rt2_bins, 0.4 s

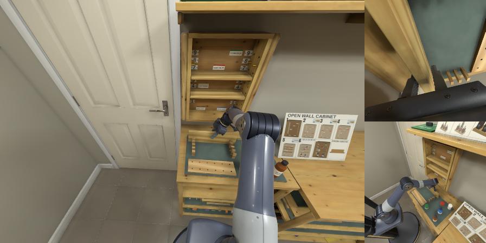R 641 126 938, -8 41 -91, -98 -20 -1, 30. Base. Camera 24 176 1563, 73 20 -65, 26 -97 0

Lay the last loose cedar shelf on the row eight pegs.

0 128 128 125 128 128 128 255 128 128 128
